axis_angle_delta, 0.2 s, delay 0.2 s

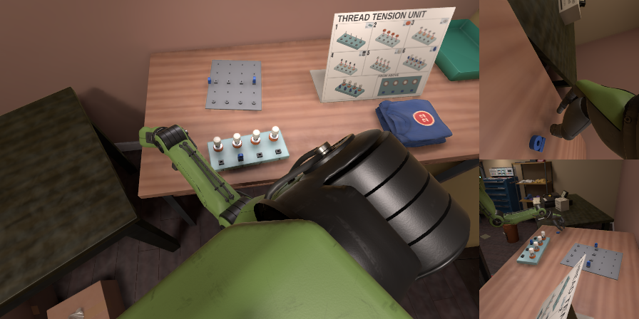R 615 -105 21, 47 -42 -78, 66 75 0, 14, tips 15 26 124, 15 67 125, 6 44 74, -10 41 66. Base. Head -40 62. Camera 99 -42 680, 36 -30 -88, -64 -77 0

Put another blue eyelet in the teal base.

position: 0.1 0.0 -0.7; rotation: -0.53 -0.83 0.17 1.4; gripper: 1.4; thumb: 0.0 0.0 0.1; index: 0.0 0.1 0.1; ring: 0.0 0.0 0.0
base: 0.0 0.0 0.0
head: 0.1 0.0
